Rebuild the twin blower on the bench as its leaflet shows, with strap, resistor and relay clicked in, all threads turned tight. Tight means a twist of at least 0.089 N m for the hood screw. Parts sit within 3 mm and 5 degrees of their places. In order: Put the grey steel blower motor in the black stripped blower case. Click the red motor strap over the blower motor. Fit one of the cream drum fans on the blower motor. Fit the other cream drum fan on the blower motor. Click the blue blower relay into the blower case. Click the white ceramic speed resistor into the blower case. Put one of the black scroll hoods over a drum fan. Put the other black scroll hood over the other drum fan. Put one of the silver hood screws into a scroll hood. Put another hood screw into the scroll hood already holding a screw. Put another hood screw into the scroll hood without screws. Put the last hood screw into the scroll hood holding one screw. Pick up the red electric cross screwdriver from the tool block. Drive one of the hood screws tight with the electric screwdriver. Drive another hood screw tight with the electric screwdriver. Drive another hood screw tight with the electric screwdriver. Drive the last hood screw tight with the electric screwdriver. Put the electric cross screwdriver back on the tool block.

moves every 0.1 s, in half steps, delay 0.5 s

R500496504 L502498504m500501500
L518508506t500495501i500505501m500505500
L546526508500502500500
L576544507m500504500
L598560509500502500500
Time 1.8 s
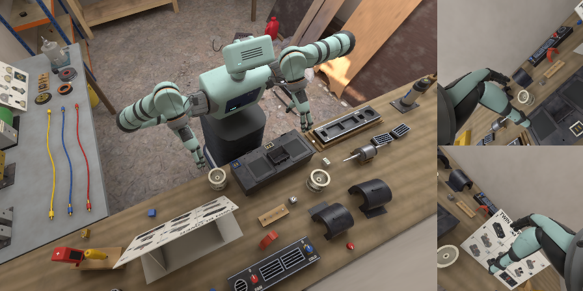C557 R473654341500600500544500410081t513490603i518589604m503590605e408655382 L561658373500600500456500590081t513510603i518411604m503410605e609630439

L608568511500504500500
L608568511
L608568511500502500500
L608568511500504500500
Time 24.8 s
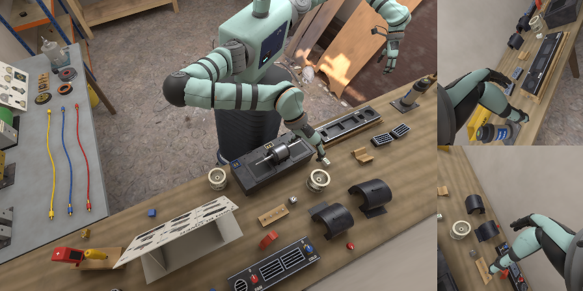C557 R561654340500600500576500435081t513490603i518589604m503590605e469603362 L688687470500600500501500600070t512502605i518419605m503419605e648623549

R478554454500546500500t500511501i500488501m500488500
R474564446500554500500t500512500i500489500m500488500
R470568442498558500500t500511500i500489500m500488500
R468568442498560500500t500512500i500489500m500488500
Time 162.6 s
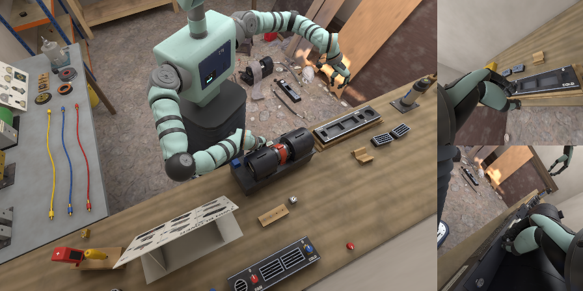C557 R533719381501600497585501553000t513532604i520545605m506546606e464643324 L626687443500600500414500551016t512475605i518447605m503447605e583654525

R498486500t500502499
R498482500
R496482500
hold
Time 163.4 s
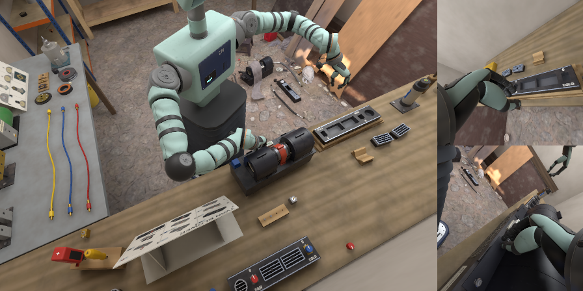C557 R533717380501600497585501553000t513533604i520544605m506546605e464641324 L626687443500600500414500551016t512475605i518447605m503447605e583654525

hold
Ri500499500
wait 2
R496502498
R494506498
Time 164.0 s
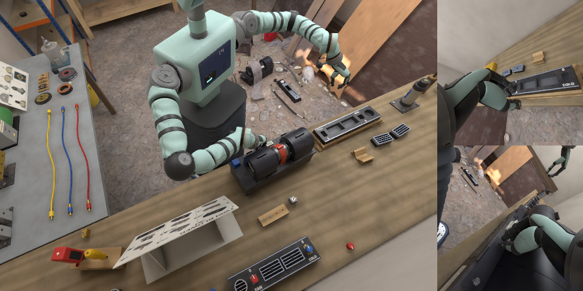C557 R533716380501600497585501553000t513533604i520544605m506546605e464641324 L626687443500600500414500551016t512475605i518447605m503447605e583654525

R492508496
R492506496
R494504498
hold
hold
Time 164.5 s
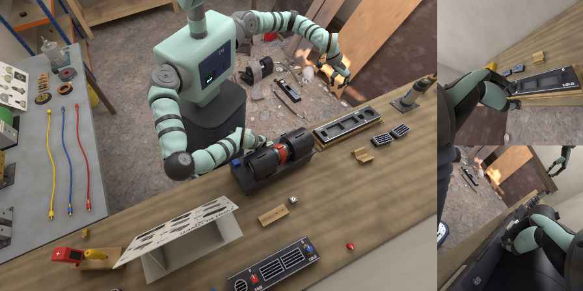C557 R533717380501600497585501553000t513533604i520544606m506546605e464641324 L626687443500600500414500551016t512475605i518447605m503447605e583654525

hold
hold
R500498504
R502498506
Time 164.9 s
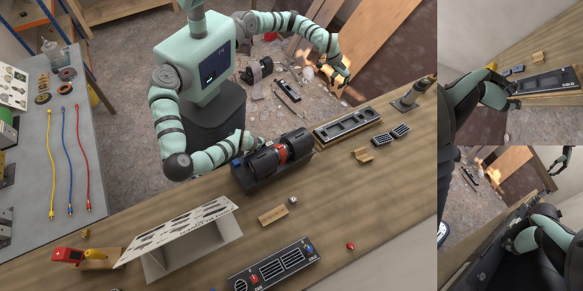C557 R532718380501600497585501553000t513533604i520544606m506546605e463642324 L626687443500600500414500551016t512475605i518447605m503447605e583654525

R500500504
hold
R498502500
R498502500
R498500500
R498500500
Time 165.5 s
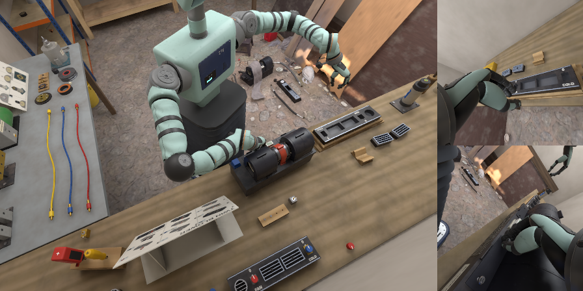C557 R532719380501600497585501553000t513533604i520544606m506546605e463643324 L626687443500600500414500551016t512475605i518447605m503447605e583654525

hold
hold
hold
R496498498
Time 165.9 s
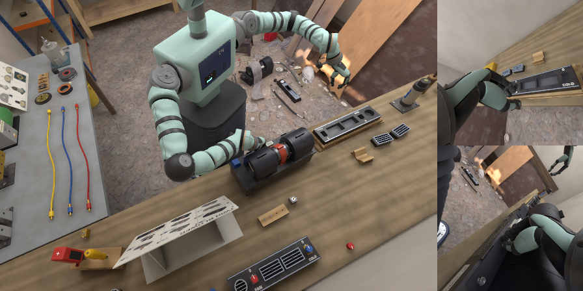C557 R532719380501600497585501553000t513533604i520544605m506546605e464643324 L626687443500600500414500551016t512475605i518447605m503447605e583654525

R496496498
Rt500501500
hold
hold
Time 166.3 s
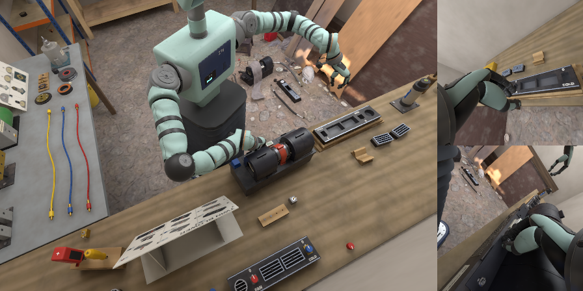C557 R532719380501600497585501553000t513533604i520543605m506546605e464643324 L626687443500600500414500551016t512475605i518447605m503447605e583654525

Rt500501500
Rt500500499
Rt500499500i500501500m500501500
Ri500502500m500502500
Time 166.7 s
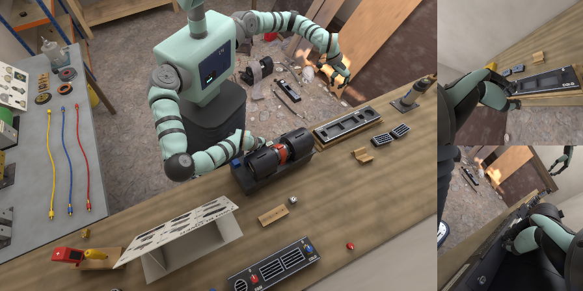C557 R532719380501600497585501553000t513533604i520544605m506546605e463643324 L626687443500600500414500551016t512475605i518447605m503447605e583654525

Rt500499500
Ri500503500
hold
hold
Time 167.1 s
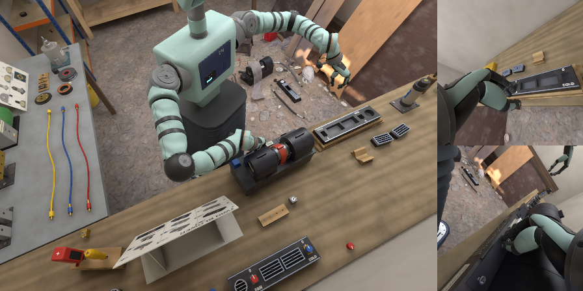C557 R532719380501600497585501553000t513533604i520544605m506546605e463643324 L626687443500600500414500551016t512475605i518447605m503447605e583654525

hold
hold
Rt500499501
R498498502
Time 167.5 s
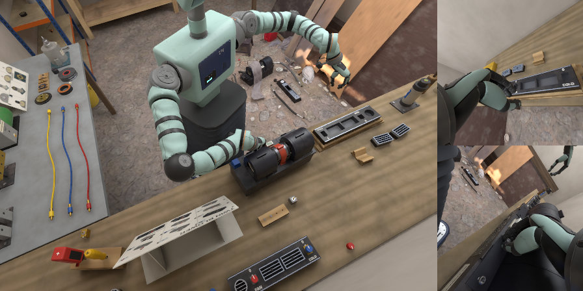C557 R532719380501600497585501553003t513532604i520547605m506547605e463643324 L626687443500600500414500551016t512475605i518447605m503447605e583654525

hold
R500498502
hold
hold
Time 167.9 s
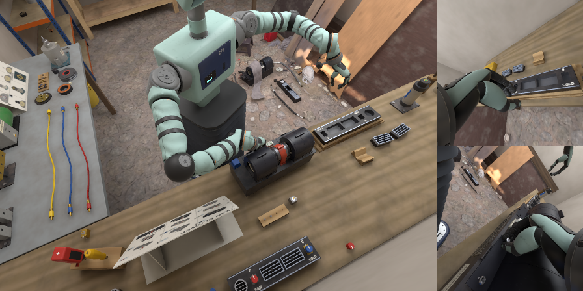C557 R532719380501600497585501553003t513532604i520547605m506548605e463643324 L626687443500600500414500551016t512475605i518447605m503447605e583654525

R498498502
Rt500501499
hold
hold
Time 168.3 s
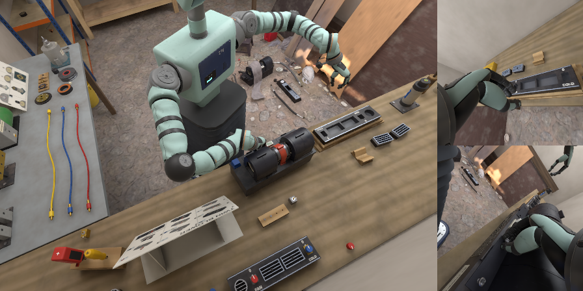C557 R532719381501600497585501553005t512530605i520547605m506548605e464643324 L626687443500600500414500551016t512475605i518447605m503447605e583654525

hold
hold
hold
Rt500503500i500495500m500495500
